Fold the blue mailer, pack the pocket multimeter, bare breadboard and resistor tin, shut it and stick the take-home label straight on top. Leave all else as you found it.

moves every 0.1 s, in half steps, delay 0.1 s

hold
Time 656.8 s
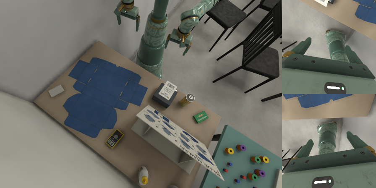C569 R490650421500600501409500541110e493603492 L564657384500600499409501541110e609602441

Re488500499
Re470500501
Re462500500
hold
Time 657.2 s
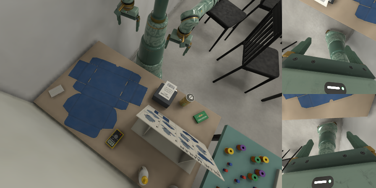C569 R490650421500600501409500540110e488603492 L564657383500600499409501541110e609602441

hold
hold
hold
B501502499
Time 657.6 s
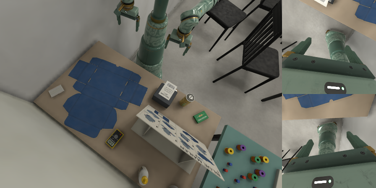C569 R490650421500600501409500541110e487603492 L564657383500600499409501541110e609602441

B504505497
B509510493
B513515490
R502500496 B517520487
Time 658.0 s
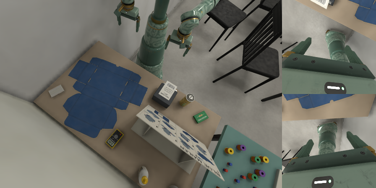C569 R491650418500600501409500542110e490603489 L564656379501600499409501542110e610602435

B521525484
B524528482
B526531480
B529534478
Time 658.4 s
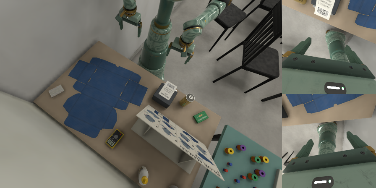C569 R494650407500600501412500547110e497603478 L566657364500600499412501547110e614602418

B531537476
B533538475
B534539474
B534539474
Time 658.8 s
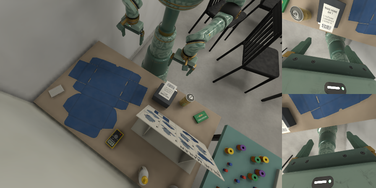C569 R498650392500600501415500553110e505603463 L566657344500600499415501553110e618602394

B534539474
L500498502 B533538475
B531537476
B529535478
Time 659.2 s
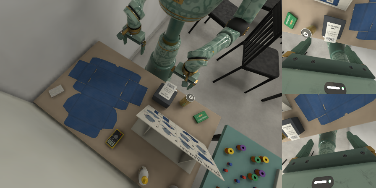C569 R500650376500600501420500559110e512603446 L564657323500600499420501560110e620602370

B527532480
B524529482
B521525484
B517520486
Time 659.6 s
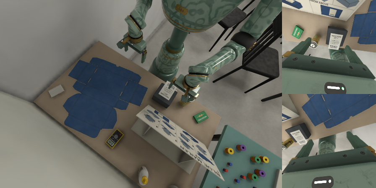C569 R501650365500600501423500563110e516603436 L562657309500600500423501564110e620602355

B514516489
B510511493
B505506496
hold
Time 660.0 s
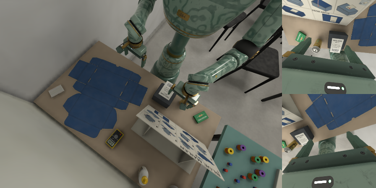C569 R501650359500600501424500565110e519603429 L561657302500600500425501566110e620602344

hold
hold
hold
hold
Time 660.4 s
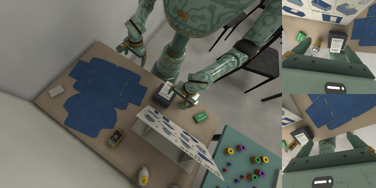C569 R501650360500600501425500566110e519603428 L561656302500600499425501566110e620602344

hold
R500498498500498500500
R500496490498492500500
R501492476496484498500e473496487
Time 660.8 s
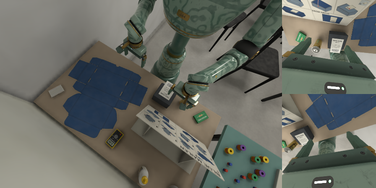C569 R501649358500600500423500564110e518602428 L561656302500600499425501566110e620602344

R502490464496478498500e455490482
R500486456496470498500e443486475
R496484454496464498500e433478469
R490484458498458496500e421470466
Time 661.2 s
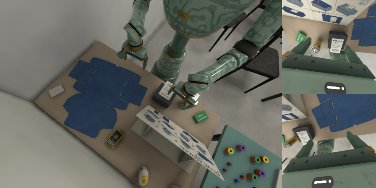C569 R501647350502600498411503546110e507599422 L561657302500600499425501566110e620602344

R480484463502456496500e412460462
R463484472506458498500e406450462
R445484484510462498500e401436466
R422480497512466499500e399422470
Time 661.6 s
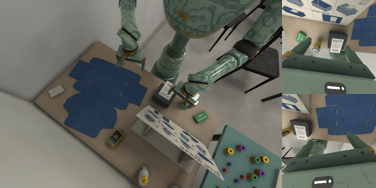C569 R494644343504600503402503517110e488589414 L561656302500600499425501566110e620602344

R399474510516474499500e401412476
R381464521516484501500e405402480
R365450528516494501500e412394490
R352436534512504499500e420390498
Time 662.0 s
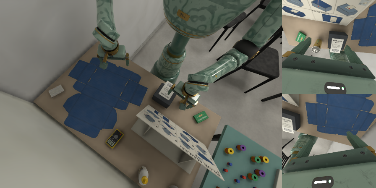C569 R469636347502599515400502504110e468569410 L561656302500600499425501566110e620602344

R348424539508512498500e430386507
R350412543502518500500e439388515
R356404544498522500500e455396524
R368402544492524500500e465410530
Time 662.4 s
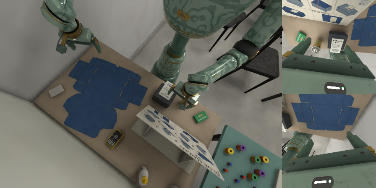C569 R437619355505599516401502516110e455546413 L561657302500600499425501566110e620602344

R382402543488526501500e472416535
R394406541486524503500e478426535
R412416536486522503500e485438527
R428430533486518501500e491452528
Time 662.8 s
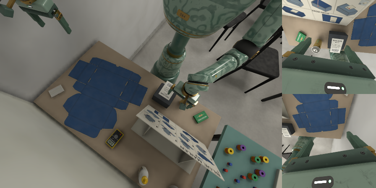C569 R416601363506600507405503531110e451533418 L561657302500600499425501566110e620602344

R447444526488514501500e493462520
R465462518492510502500e495476518
R482478509496506502500e500486510
Re500494504
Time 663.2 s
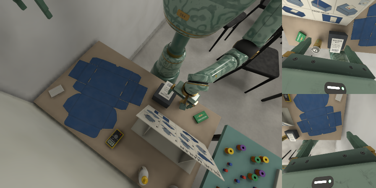C569 R406591368505600498409506540110e449524423 L561656302500600499425501566110e620601344

hold
hold
hold
hold
L490496504500500502500
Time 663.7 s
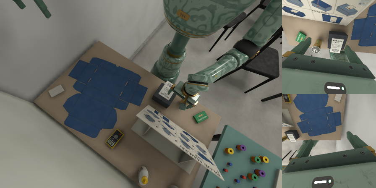C569 R406591368505600498409505540110e449524423 L561657302500600499425501566110e620601344

L468490509502502508500e486502491
L437480515505504512500e477498483
R500498500 L409468524507506518500e463494476
L384454535509508524500e453488470
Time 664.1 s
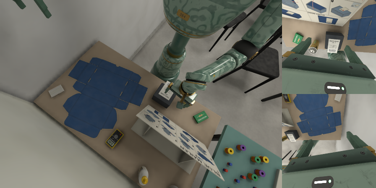C569 R406591368505600498409505540110e449524423 L554655304496600501426496567110e617601342

L368442548511512527500e444484463
L357428562513514527500e434478457
L353414576517516529500e426470453
L358402590519520527500e422460451
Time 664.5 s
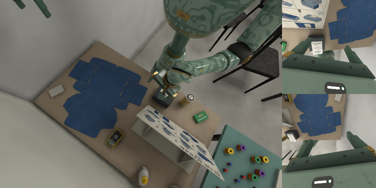C569 R406590368505600498409505540110e449524423 L527643313479597509433478571110e605598334

L371396600519522521500e418448448
L389396609517522515500e416438446
L411402614518520509500e416426448
L435414609516520501500e420416452
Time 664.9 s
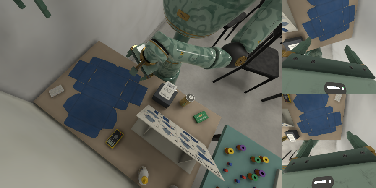C569 R406590367505600498409505540110e449524423 L499623333467591525449460576110e588587324

L458424600512516493500e422406457
L478442583507510484500e428398463
L493456562501504480500e435390467
L502468536497498476500e443386475
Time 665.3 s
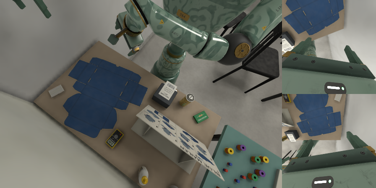C569 R406590368505600498409505540110e449524423 L488606355476590536454457578110e568562313

L510478510491488474500e449384484
L511482488487480473500e458384490
L509484466485474475500e468388497
L504480450483470479500e474394505
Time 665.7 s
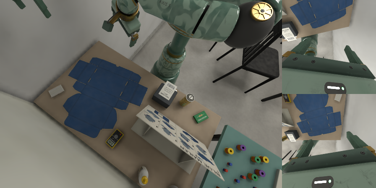C569 R406591368505600498409505540110e449524423 L490602356490596527439473574110e559538311

L501476440483466483500e484404507
Re498500500 L499474436483464487500e487410511
L497472434482466493500e491420514
L495470438484468495500e497432514
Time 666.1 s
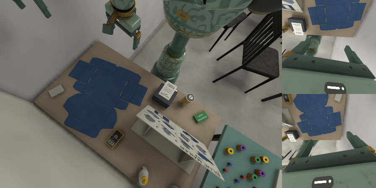C569 R406590367505600498409505540110e449524423 L490597343496599514420489558110e556519313

L496470446486472497500e499444514
L494470454490478500500e501452512
L498480466492484502500e504468506
L499486480494490502500e504482502
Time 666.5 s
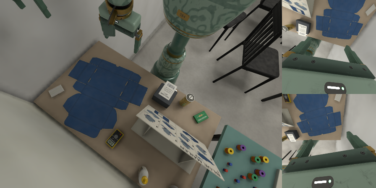C569 R406590368505600498409505540110e449525423 L488591332496600504410494543110e556509315

L500494492498496500500e500492504
Le498500502
L500500502500500500500
hold
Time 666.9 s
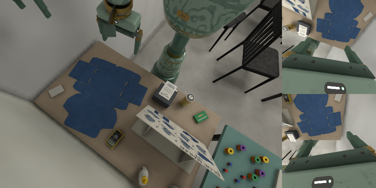C569 R406590368505600498409505540110e449525423 L488590330495600502409495540110e556508315

hold
R502502500 L502502502
R502512500e498518506 L502510500e502520494
R502522500e498536506 L502522500e504538490
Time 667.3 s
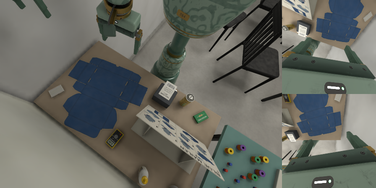C569 R406591368505600498409505540110e449525423 L488590330495600502408495540110e556508315

R500532502500500500500e498550506 L502534500e505550488
R500538500e500554506 L500540500e502554490
R500550502e500558504 L500548500e500560492
R500552500e500558502 L502550500e500560494
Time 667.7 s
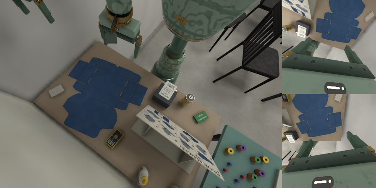C569 R406597367505600498409505540110e449534424 L488597330495600502409495540110e557518313

R500546500e500556502 L502546502e502556494
R502544500e500556502 L502546500e502556496
R502544500e500554504 L500546500e500554496
R502546500e500556502 L500546500e500554496
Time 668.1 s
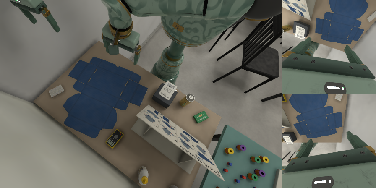C569 R406609368505600498409505540110e449549424 L488609330495600502408495540110e557534312

R500544500e500552502 L502542500e500550496
R500546500e500552502 L502546502e500552496
R502544500e500552502 L502546502e500552496
R502542500e500550502 L502542500e500550496
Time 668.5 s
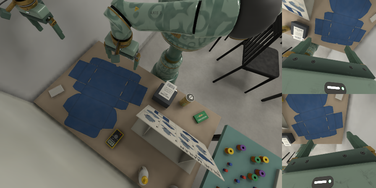C569 R406619368505600498409505540110e449561424 L488619331495600502409495540110e557545311

R500540500e500550502 L500540500e500548496
R502546500e500554502 L500546500e500552496
R502546500e500552502 L500546500e500550496
R500542500e498550502 L500542500e500548496
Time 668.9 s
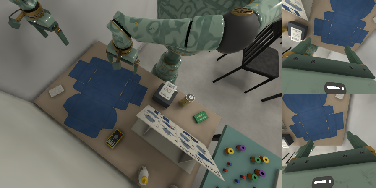C569 R406629368505600498409505540110e449572425 L488629330495600502409495540110e557555310

R500544502e498552502 L502544500e500550496
R502544502e498554504 L502544500e500552494
R502544500e498554504 L502544502e500552494
R500544500e498554502 L502544502e500552494
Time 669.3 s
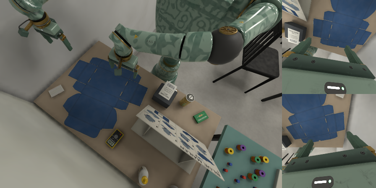C569 R406638368505600498409505540110e448583425 L488638330495600502408495540110e557566309

R500540500e498552502 L502542500e500550494
R502532500e498548504 L500532500e500544494
R502522500e498536504 L500522500e500532496
R500512502e500520500 Le500518498
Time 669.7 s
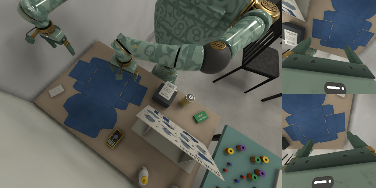C569 R406646367505600498409505540110e448591425 L488645330495600502409495540110e557574308

Re502506500
R502500500
hold
R502500500
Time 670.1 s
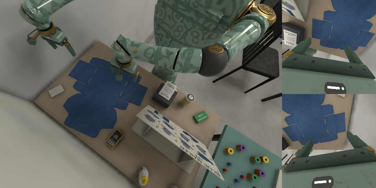C569 R406647368505600498409505540110e448593425 L488647330495600502409495540110e557576308

hold
R502502502 L502504502
R502508500e500516502 L502510502e500514498
R500520500e500530498 L502520500e500526498
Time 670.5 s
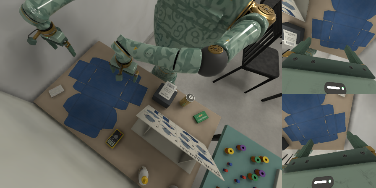C569 R406648368505600498409505540110e448595426 L488647331495600502409495540110e557577308

R500532500e500540500 L500530498e500536494
R500538500e498544502 L500538500e498542494
R502548500e498552502 L502548502e498550494
R500552500e498552502 L500552500e496550494
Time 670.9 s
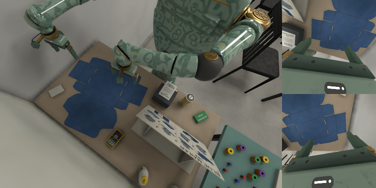C569 R406654368505600498409505540110e448601426 L488653330495600502409495540110e557584307

R500550500e496552502 L500550500e496550494
R500548500e496552504 L500548500e496550494
R502544500e496550504 L500544500e498546492
R502544502e496548504 L502542500e496544494
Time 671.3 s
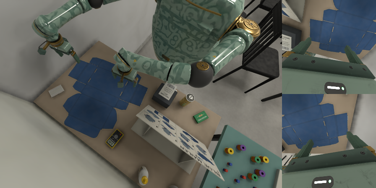C569 R406666367505600498409505540110e447615426 L488666330495600502409495540110e557597305

R502540502e496544504 L502540502e496540494
R500538500e494540502 L502538502e496538494
R500536500e494540502 L500536500502500500500e496538492
R500536500e494542504 L500538500e496540492
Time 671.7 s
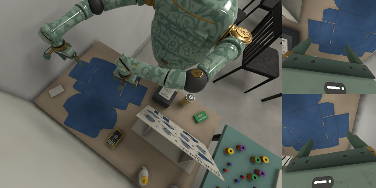C569 R406674368505600498409505540110e446622427 L488673330495600502409495540110e556603304

R502540500e494544504 L500540500e496542492
R502540500e494542504 L502540500e496540492
R502538500e494540504 L502538500e496536492
R500534500e494540504 L502536500e494536492
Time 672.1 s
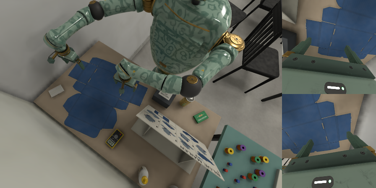C569 R406683367505600498409505540110e445631428 L488682330495600503409495540110e556612302

R500538500e492542504 L500536500e494538492
R500542500e492544504 L500542500e494542492
R502542500e492544504 L502542500e494540490
R502538502e492542506 L502538500e494538490
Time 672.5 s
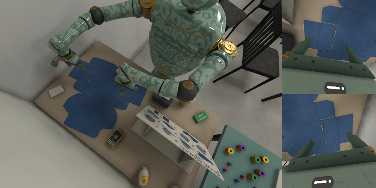C569 R405692367505600498409505540110e443642429 L488692330495600503409495540110e554622300

R502538502e492542506 L502538500e492538490
R502540502e492542506 L500540502e492538490
R500538500e492542506 L500538502e492536490
R500532500e490538506 L502532500e492532490
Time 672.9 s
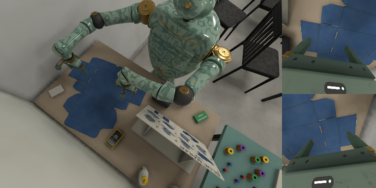C569 R406701368505600498409505540110e441651430 L488700330495600503408495540110e553630298

R502520500e492530506 L502522500e494524490
R502508502e496516506 L502510500
L502502502498500500500
hold
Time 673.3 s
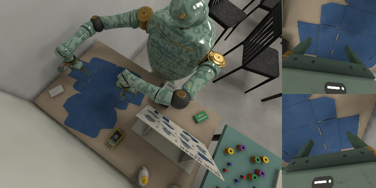C569 R406704367505600498409505540110e440655431 L488704330495600503409495540110e552633296

L502500502500500500500
hold
hold
R488498465500500500490 L487500467500500500489
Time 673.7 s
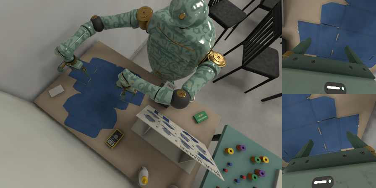C569 R406704368505600498409505540110e440655431 L488704330495600502408495540110e552633296

R473498433498498502482 L473500435500500500481
R469506421 L469508423
R473516433 L475520433
R482538457 L484540459
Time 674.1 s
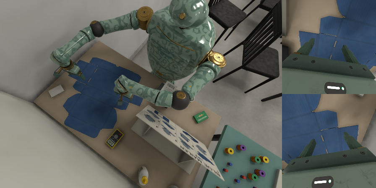C569 R401705355505600498408506539092e442655412 L483705318496600503408495540091e553637296

R491558480 L491560482
R496558492 L496558496
R498540498500500502497 L500538500500498502500
R500518500500500502497 L502518500
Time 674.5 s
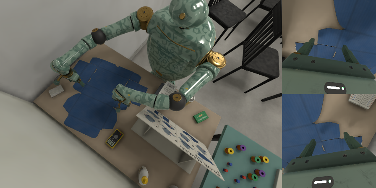C569 R399715351505600498408505539092e444658406 L481715314496600503409495540091e552643297

hold
hold
hold
hold
hold
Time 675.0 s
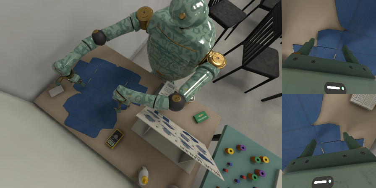C569 R399717351504600498408505539089e444659406 L481717314495600503408494539091e552645296

hold
hold
hold
R502498502
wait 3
R502512500 L502510500
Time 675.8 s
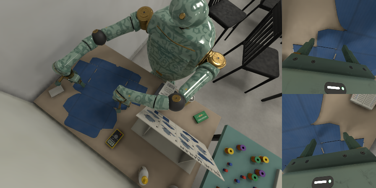C569 R399717351504600498408505539089e444659406 L481717314495600503408494539091e552645296

R502524500500500498500 L502522500498502500500
R502528502 L500526500
R500524500 L500524502
R500514500 L502514502
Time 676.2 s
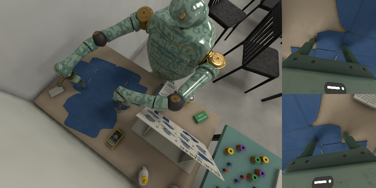C569 R399722351505600498408506539089e445661405 L481722314495600502408495540091e552647297

hold
hold
R506506498 L498506504
R510504498 L492504506
